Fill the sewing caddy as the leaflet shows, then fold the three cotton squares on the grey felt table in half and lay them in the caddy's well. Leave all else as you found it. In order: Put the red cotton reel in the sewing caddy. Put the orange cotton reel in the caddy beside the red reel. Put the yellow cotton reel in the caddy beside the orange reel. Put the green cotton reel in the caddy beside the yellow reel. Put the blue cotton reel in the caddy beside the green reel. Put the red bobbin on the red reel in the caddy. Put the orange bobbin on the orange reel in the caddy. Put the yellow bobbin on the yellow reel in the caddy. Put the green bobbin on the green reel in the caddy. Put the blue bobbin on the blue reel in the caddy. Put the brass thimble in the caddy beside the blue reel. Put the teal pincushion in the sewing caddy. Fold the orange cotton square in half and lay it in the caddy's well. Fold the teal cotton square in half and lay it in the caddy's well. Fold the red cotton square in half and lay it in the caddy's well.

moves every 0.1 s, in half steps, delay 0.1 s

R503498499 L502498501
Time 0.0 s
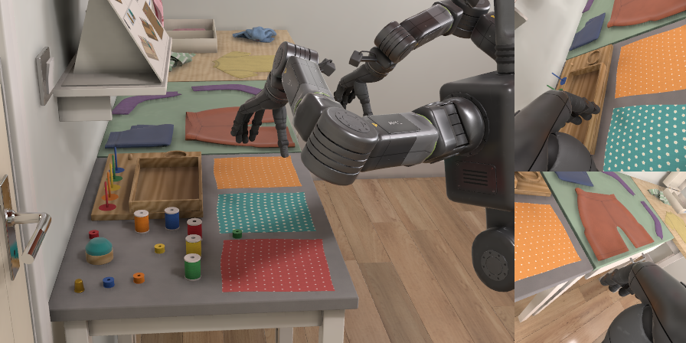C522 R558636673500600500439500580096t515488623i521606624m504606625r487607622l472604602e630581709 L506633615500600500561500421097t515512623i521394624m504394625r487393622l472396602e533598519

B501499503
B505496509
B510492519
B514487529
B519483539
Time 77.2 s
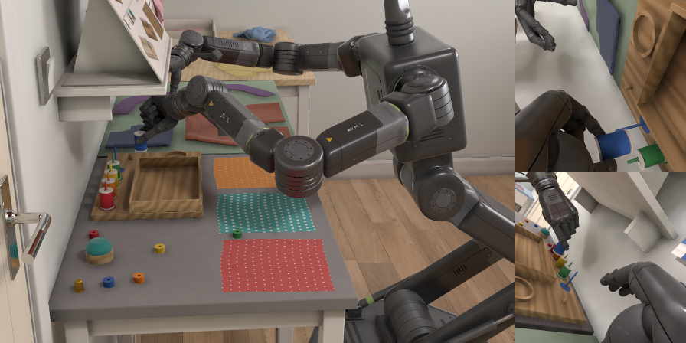C522 R437642732478582447468443425096t515488623i521606624m504606625r487607622l472604602e526630796 L432645664422560485519500402014t515473624i515434625m507455562r490458556l478458551e521634590

L441500530
L447500514500496500500
L457502505
L477500499
hold
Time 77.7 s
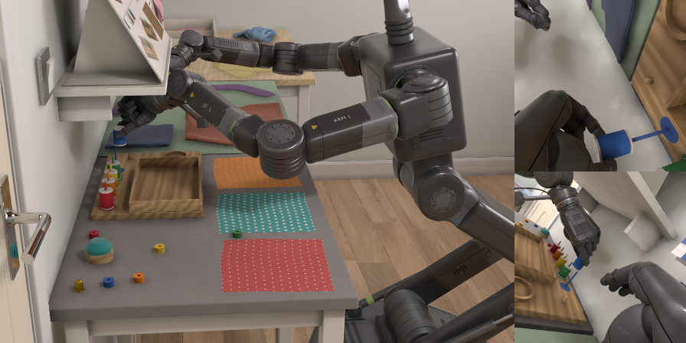C522 R437642732478582447468443425096t515488623i521606624m504606625r487607622l472604602e526630796 L418645672423560479526500403014t515473624i515434625m507455562r490458556l478458551e514631605

L501498498
hold
hold
L499500497
L497500497
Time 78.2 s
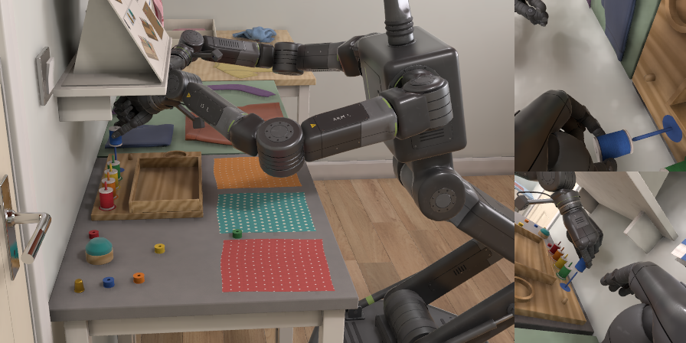C522 R437642732477582447468443425096t515488623i521606624m504606625r487607622l472604602e526630796 L417645672423560479526500403014t515473624i515434625m507455562r490458556l478458551e514631606

L499504497
L501506498
L503510499
L503512499
L503514499
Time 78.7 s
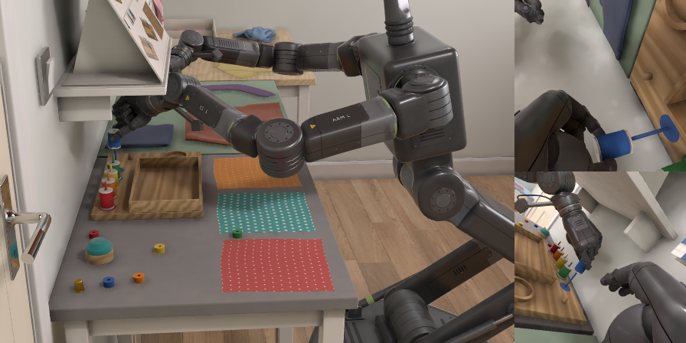C522 R437642732478582447468443425096t515488623i521606624m504606625r487607622l472604602e526630796 L416647671423560479526500403014t515473624i515434625m507455562r490458556l478458551e514632606

L503516499
L503522499
L503528499
L503530497
L503530497
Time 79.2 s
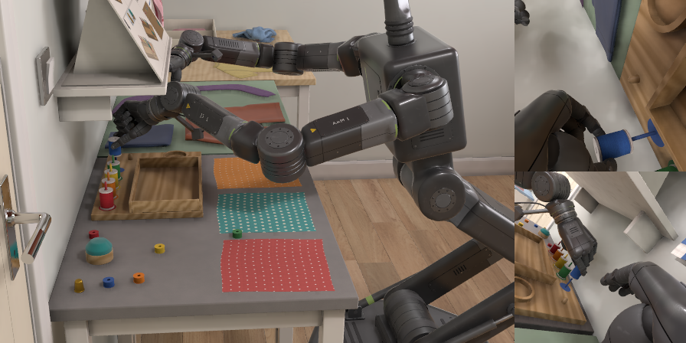C522 R437642732478582447468443425096t515488623i521606624m504606625r487607622l472604602e526630796 L416653672423560479526500403014t515473624i515434625m507455562r490458556l478458551e515635607

L503530499
L503530499
L503524499
L501514498
L503504499
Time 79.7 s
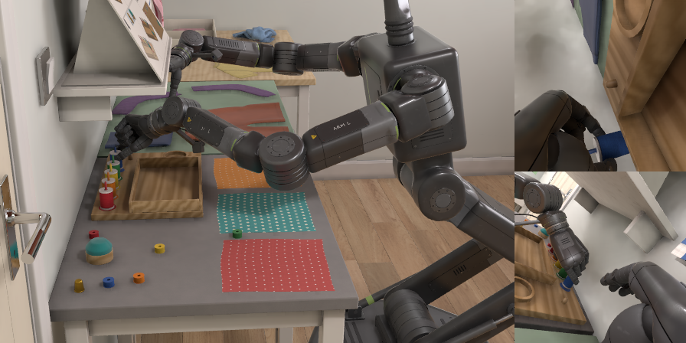C522 R437642732478582447468443425096t515488623i521606624m504606625r487607622l472604602e526630796 L416661672423560479526500403014t515473624i515434625m507455562r490458556l478458551e516639607

hold
L503498499
hold
L503498499
Lt501494499i501505499
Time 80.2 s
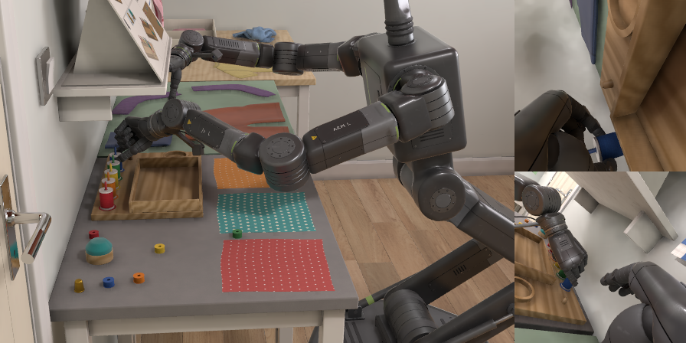C522 R437642732477582447468443425096t515488623i521606624m504606625r487607622l472604602e526630796 L416662672423560479526500403014t515473624i515434625m507455562r490458556l478458551e516640607

Lt501500500i500501500
Lt500501500i500499500
Lt500502500i500499500
Lt500502500i500498500
Lt500503500i500497500
Lt500503500i500496500
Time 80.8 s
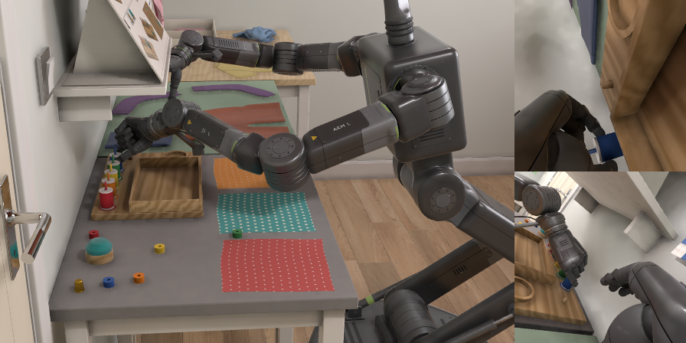C522 R437642732478582447468443425096t515488623i521606624m504606625r487607622l472604602e526630796 L416662672423560479526500403018t514475624i515432625m507455562r490458556l478458551e516640607

Lt500503500m500501505r500500503l501502502
Li500498500m500501506r500501504l500501503
Lm500499507r500502507l500502505
Lm500500506
Lm500501505r500501504l500500502
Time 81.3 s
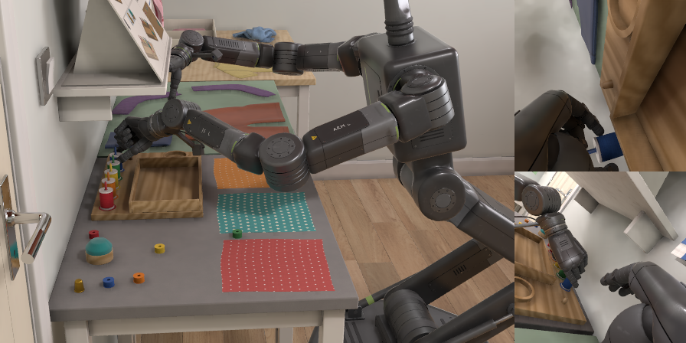C522 R437642732478582447468443425096t515488623i521606624m504606625r487607622l472604602e526630796 L416662672423560479526500403023t514479624i515427625m507456569r490459560l478460554e516640607

Ll501500502
Lm500500502r500500502
hold
L504494500l500500502
L520482504r500500501
L536466508e500490483
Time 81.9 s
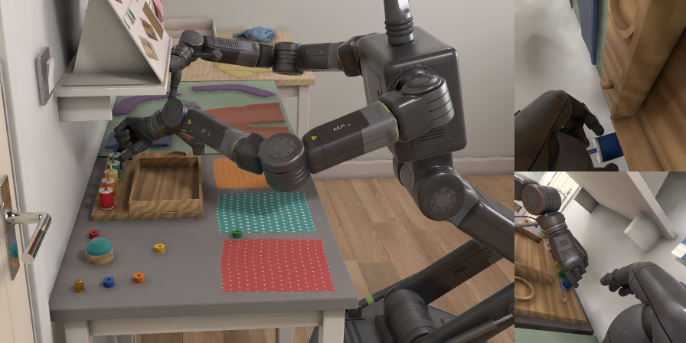C522 R437642732478582447468443425096t515488623i521606624m504606625r487607622l472604602e526630796 L416662672423560479526500403023t514479624i515427625m507457574r490460566l479461559e516640607

L542460508
L540462501
L534472483501498496500
L527480463
L523486442501498496500
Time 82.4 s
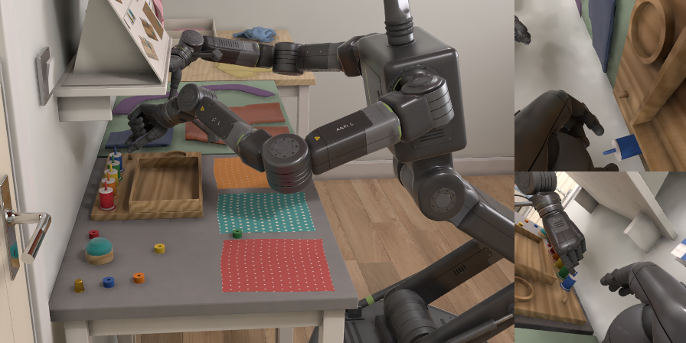C522 R437642732477582447468443425096t515488623i521606624m504606625r487607622l472604602e526630796 L426654671423561479527500404023t514479624i515427625m507457574r490460566l479460559e517638601

L522488427501498496500
L522488410501496496500
L521490398501496496500t501499500
L520492390500498496500t501500500
L519492387500498494500
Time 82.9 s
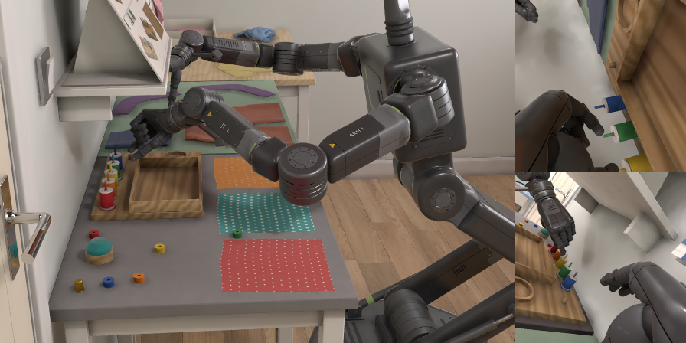C522 R437642732478582447468443425096t515488623i521606624m504606625r487607622l472604602e526630796 L431651650426563478529500404023t515479624i515427625m507457574r490460566l479460559e524637585

L519492385502496494500
L516494388
L515496392501496496500i500501500
L512496399i500500501
L503500405501496496500t500495499i500504499m500500499r500500499l500500499e530484467
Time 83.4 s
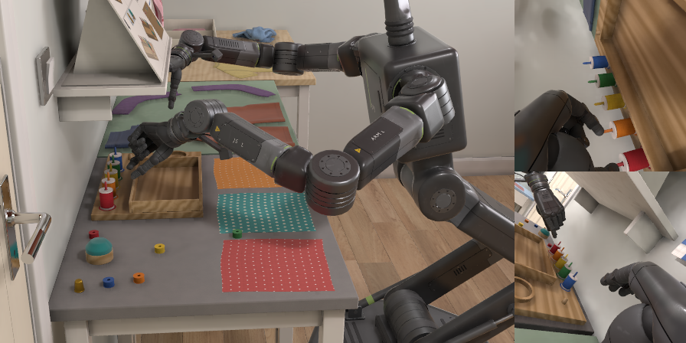C522 R437642732477582447468443425096t515488623i521606624m504606625r487607622l472604602e526630796 L435650621429566477532500405023t515479624i515427625m507457574r490460566l479460559e537635569

L494506407502494494500t500499500i500501500m499500500r499500500l500501500
L482512409500492494500
L470518413502492494500i500499500m500500501
L462524427501494496500
L457532445501494496500r501500500l501500500
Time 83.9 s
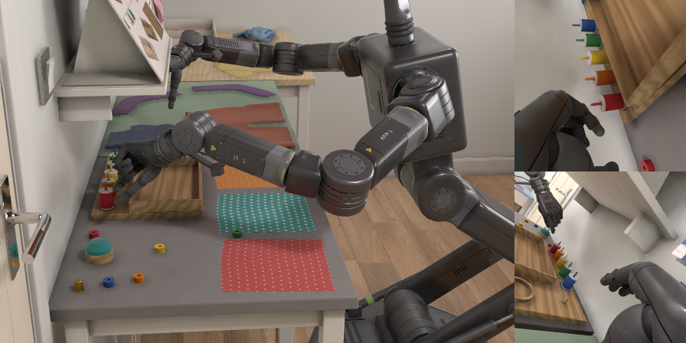C522 R437642732477582447468443425096t515488623i521606624m504606625r487607622l472604602e526630796 L430654597433570474537500407021t515478624i515428625m506457574r489460566l478461560e542632563

L456538465
L459542479
L468540489
L477532493
L488516497
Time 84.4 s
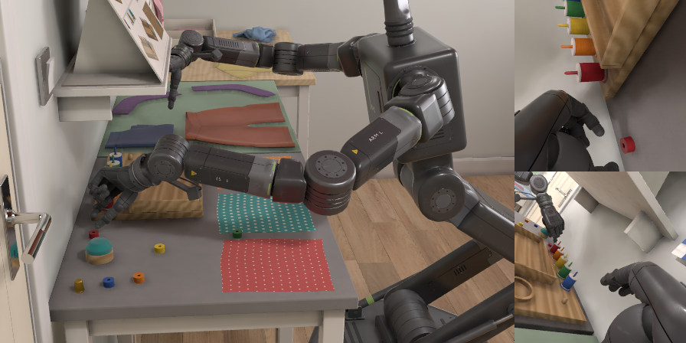C522 R437642732478582447468443425096t515488623i521606624m504606625r487607622l472604602e526630796 L419664590435571473539500408021t515478624i515428625m506457574r490460566l479461560e535635570

hold
hold
L503498499
hold
L502502501
L502506501
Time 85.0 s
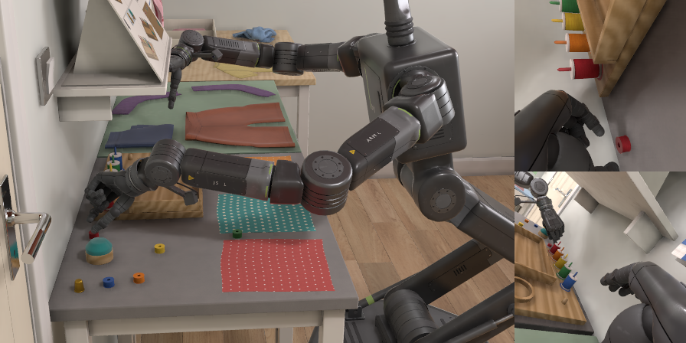C522 R437642732477582447468443425096t515488623i521606624m504606625r487607622l472604602e526630796 L418666590435571473539500408021t515478624i515428625m506457574r490460566l479461560e533636572

L503514499
L503520499
L504522500
L502514501
L503508499
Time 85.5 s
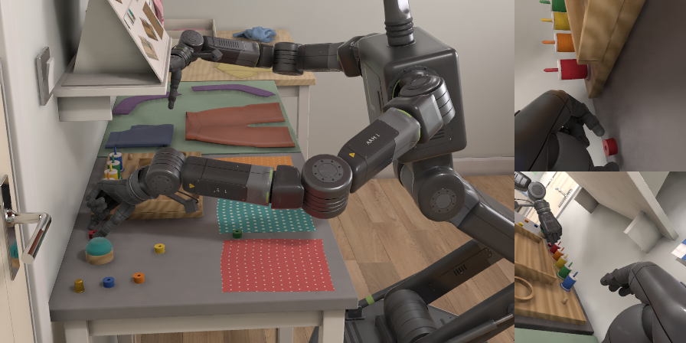C522 R437642732478582447468443425096t515488623i521606624m504606625r487607622l472604602e526630796 L418671590435571473539500408021t515478624i515428625m506457574r490460566l479461560e534638573

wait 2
Lt501497500i500502500m500500499
Lt501494499i501505499m500500497r500500498l500499498
Lt501493499i501507499r500500497l500500497
Lt501492499i501507499m500500497l501500497
Lt501493499i501507499m500500497r500500497l501500497
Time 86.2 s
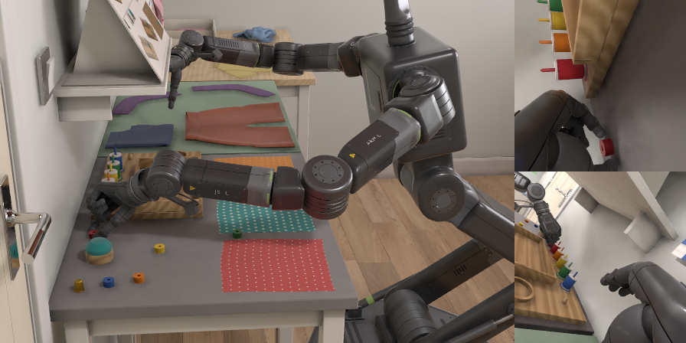C522 R437642732477582447468443425096t515488623i521606624m504606625r487607622l472604602e526630796 L418671590435571473539500408015t515473624i516432624m506457572r491460564l479461558e534639573

Lt501493499i501507499m500500497r500500497
Lt501494499i501507499m500500497l500500498
Lt501494499i501508499m500500497r500500497l500500498
L502490501t501493498i501508498m500500497l500500498
L503472499t501492498i501509498m500500497r499500497l500499498
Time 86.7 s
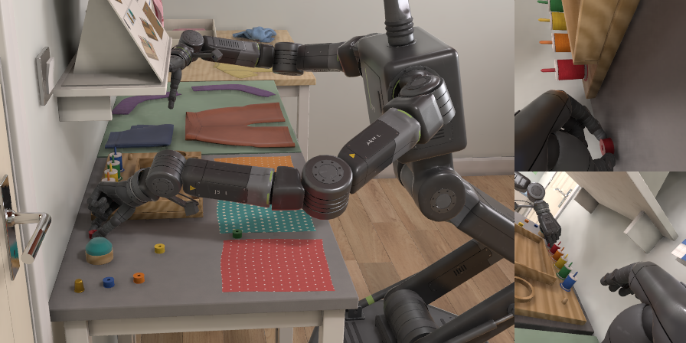C522 R437642732477582447468443425096t515488623i521606624m504606625r487607622l472604602e526630796 L418671590435571473539500408007t515468623i516436625m507457567r491460560l479461554e534639573

L502446505t500493498i500507498m500500497r499499498
L505426515500498500500t500497499i500503499m500499498l500499499e490464494
L505422530t500498500i500502500m500499500r500498500l500499500e491462496
L507434543m500499502l500499501e488470502
L508454561r500499501e486482508
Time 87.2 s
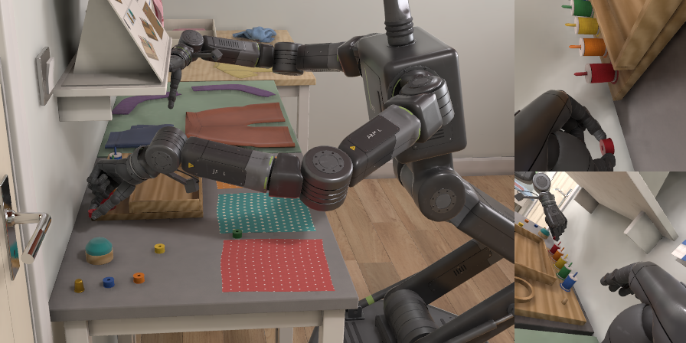C522 R437642732477582447468443425096t515488623i521606624m504606625r487607622l472604602e526630796 L419658593435571472539500408007t515468623i515436625m507456563r490459557l479459552e533633571

L508468574i501505499m500500502l500500501
L506478578t500497500r500500501
L506488573t500496499
L504494562i500504499m500500501
L501498546t500495499
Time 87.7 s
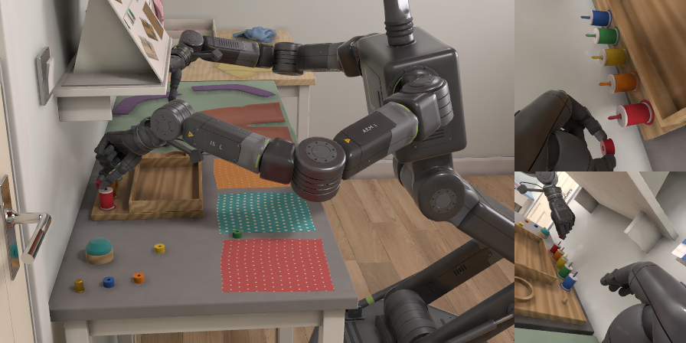C522 R437642732478582447468443425096t515488623i521606624m504606625r487607622l472604602e526630796 L420651611435571472539500408008t515468624i516437625m507456566r490458559l478459553e530630574

L501500530i500505499
hold
hold
hold
L504500500
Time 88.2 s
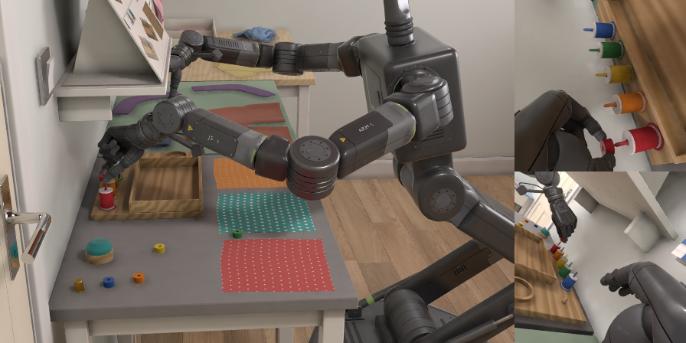C522 R437642732477582447468443425096t515488623i521606624m504606625r487607622l472604602e526630796 L420651618435571472539500408007t515468624i515437625m507456567r490458559l478459553e528630577

L504502500
L503506499
L503508499
L503510499
L503510499
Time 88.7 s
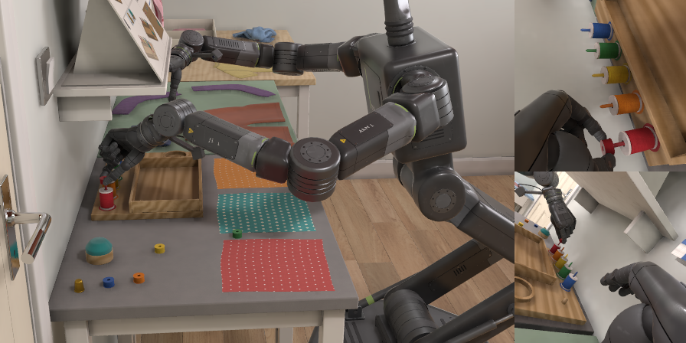C522 R437642732477582447468443425096t515488623i521606624m504606625r487607622l472604602e526630796 L420653618435571472539500408007t515468624i515437625m507456567r490458559l478459553e528631576

L503510499
L503508499
L501508498
L501510498
L502508501
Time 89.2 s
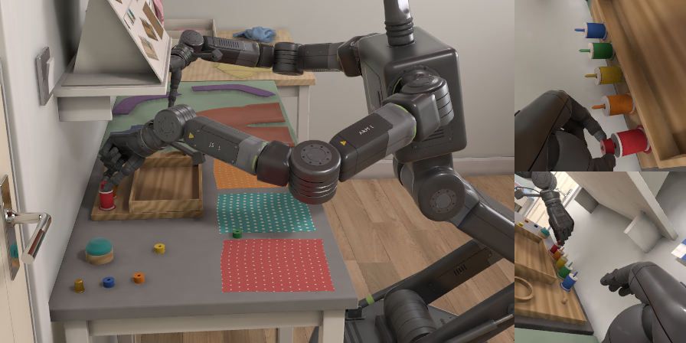C522 R437642732477582447468443425096t515488623i521606624m504606625r487607622l472604602e526630796 L421656618435571472539500408007t515468624i515437625m507456567r490458559l478459553e529633576

L503506499
hold
L501500498
Lt500496499
Lt500495499
Lt500494498i501507498
Lt500497499i501503499
Lt500501500i500499500
hold
Lt500502500i499498500
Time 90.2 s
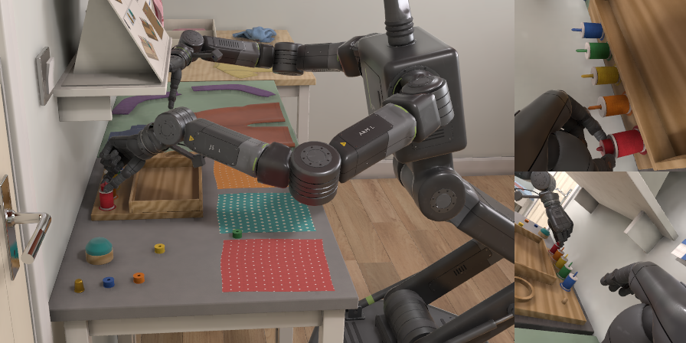C522 R437642732478582447468443425096t515488623i521606624m504606625r487607622l472604602e526630796 L420657618435571472539500408008t515468624i515437625m507456567r490458559l478459553e529633577

Lt500502500i499498500
Lt500503500i500497500
Lt500506500i500496500m500500502r500500502l500500502
Lm500501505r500500503
Li500498500r500500504l501502503
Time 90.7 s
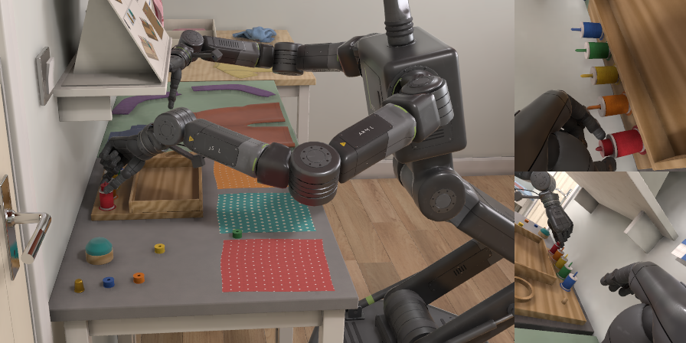C522 R437642732477582447468443425096t515488623i521606624m504606625r487607622l472604602e526630796 L420657618435571472539500408014t514473624i515433625m507456567r490459559l478459554e529633577

Li500499500m500501504l501502503
Lt501501500m499500502r500500502l501501503
Lm499500502r500500502l500500502
Ll500500502
Lr500501501
Lr500501501
L504496501
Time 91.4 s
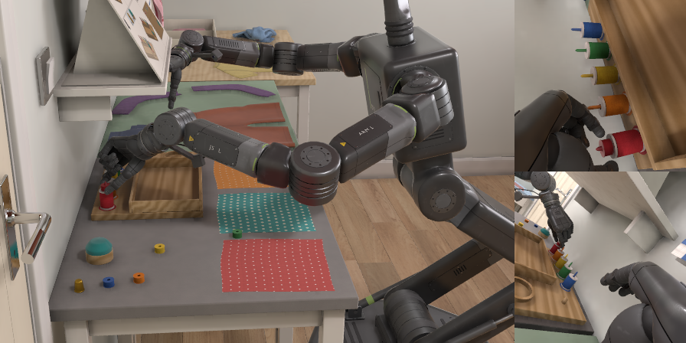C522 R437642732477582447468443425096t515488623i521606624m504606625r487607622l472604602e526630796 L420657618435571472539500408018t515476624i515430625m506457573r490459565l479461559e529633577

L517482507
L531468514
L542462514
L546468509500498500500
L542480493500494500500e521490474
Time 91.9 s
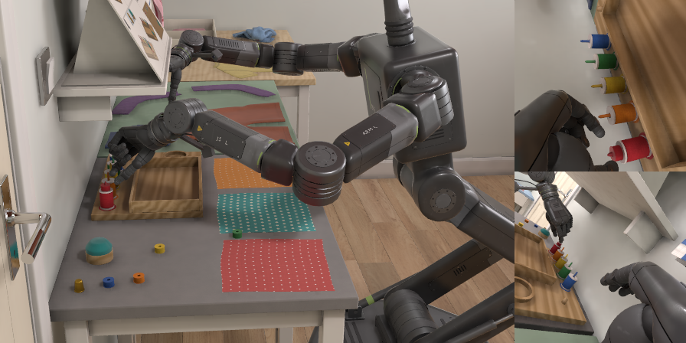C522 R437642732477582447468443425096t515488623i521606624m504606625r487607622l472604602e526630796 L427652620435571472539500408018t515476624i515430625m506457573r490460566l479461560e531632574

L537492476500492500500
L537500454501492498500
L537502439501492498500i500499500
L536500424500492500500
L536502415500492500500
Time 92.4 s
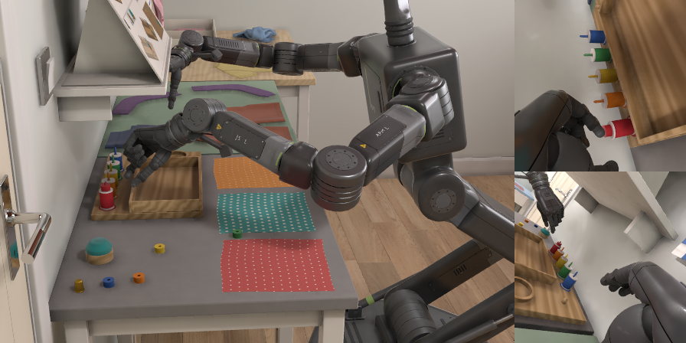C522 R437642732478582447468443425096t515488623i521606624m504606625r487607622l472604602e526630796 L436651610437571468546500411019t515476624i515429625m506457574r490460566l479461560e539631565

L533502405500492500500
L531504400500492500500t500501500
L527504399500492500500
L525504398500492500500
L522504401500490500500
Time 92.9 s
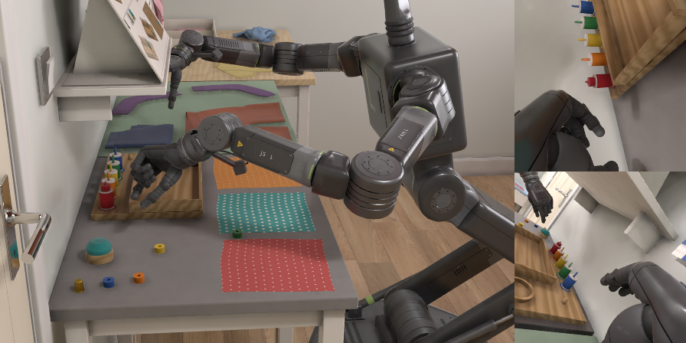C522 R437642732477582447468443425096t515488623i521606624m504606625r487607622l472604602e526630796 L444652585440571463552500415019t515477624i515429625m506457574r490460566l479461560e553630555

L519504407500490500500e535486482
L515508413500492500500
L511512423500492500500
L509526428500492500500
L506534431500490500500
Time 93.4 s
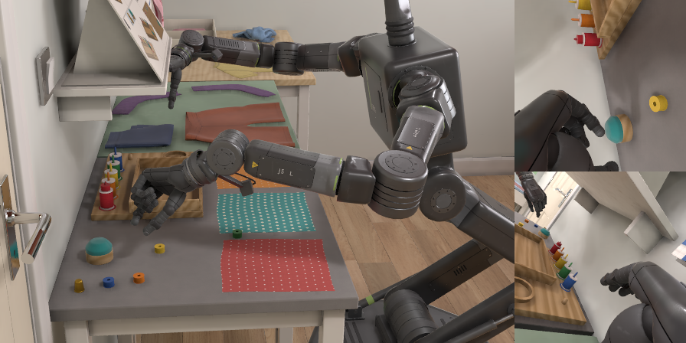C522 R437642732477582447468443425096t515488623i521606624m504606625r487607622l472604602e526630796 L447655563443571459558500419020t515477624i515429625m506457574r490460566l479461560e563628550

L505540438498490499500
L504540446498492499500
L503534458500494500500
L503524471
L501510486
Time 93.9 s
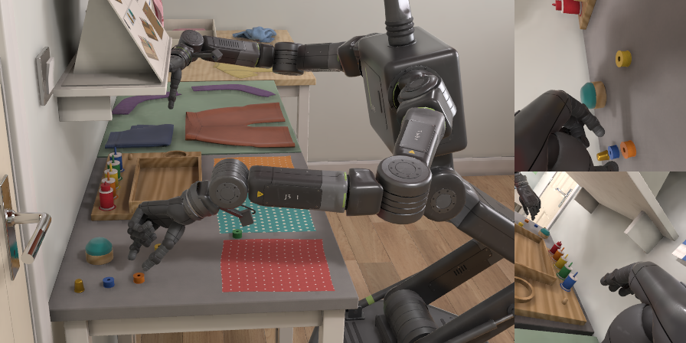C522 R437642732478582447468443425096t515488623i521606624m504606625r487607622l472604602e526630796 L448665548446571455564500423020t515477624i515429625m506457574r490460566l479461560e565630550

L501502496
hold
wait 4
L501496503
hold
hold
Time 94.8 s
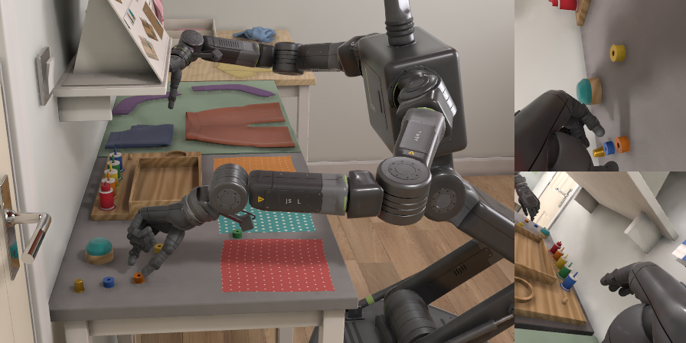C522 R437642732477582447468443425096t515488623i521606624m504606625r487607622l472604602e526630796 L448666547446571455564500423020t515477624i515429625m506457574r490460566l479461560e565630550

hold
L502502501
L502510501
L502518501499498502500
L502522501
L502518501
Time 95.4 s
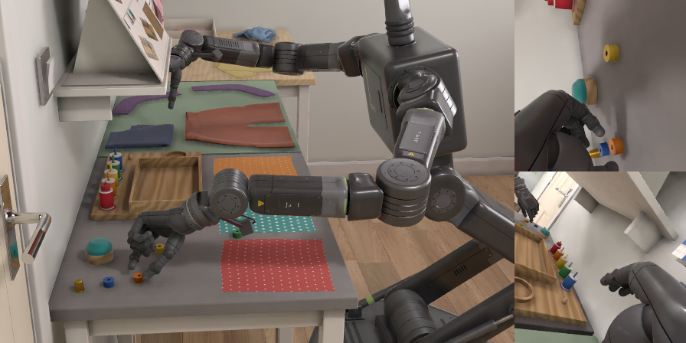C522 R437642732477582447468443425096t515488623i521606624m504606625r487607622l472604602e526630796 L448669547446571454564500424020t515477624i515429625m506457574r490460566l479461560e565631550

L502512501
hold
hold
Lt500498500i500503500
Lt500492500i500508500
Lt500494500
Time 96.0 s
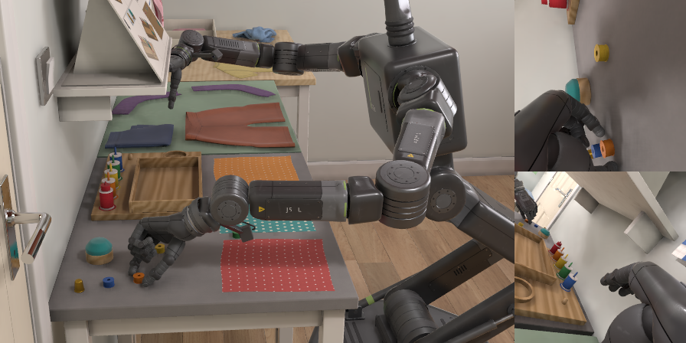C522 R437642732477582447468443425096t515488623i521606624m504606625r487607622l472604602e526630796 L448671547446570454564500424018t515476624i515430626m506457574r490460566l479461560e565632550

Lt500495499i500505499r500500499l500500499
Lt501495499i501505498m500500497r500500497l500500497
hold
Lm500500497r500500497l501500497
Li500502500m500500497r500500497l501499498
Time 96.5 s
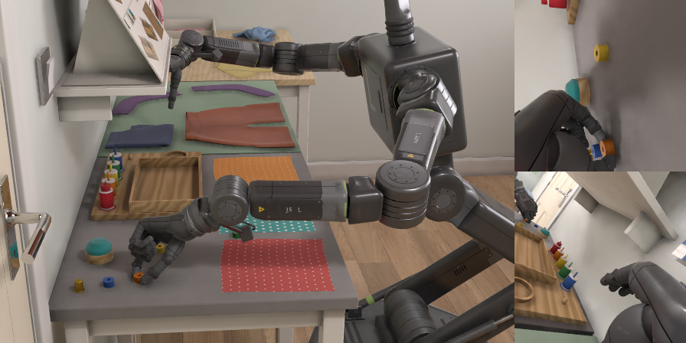C522 R437642732477582447468443425096t515488623i521606624m504606625r487607622l472604602e526630796 L448671547446570454564500424008t515469624i516438624m506457571r490460563l479461557e565632550

Lr500499498
Lm500499498r500499498l500499499
L502488501m500499498
L502468501i500503499l500500499
L500450511500502500500
